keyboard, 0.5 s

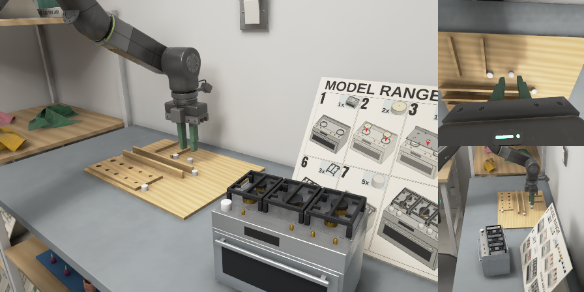R -96 334 878, 0 100 0, 83 0 -55, 26. Base. Camera 393, -1 36 93, 100 4 0

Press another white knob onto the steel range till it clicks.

> f17
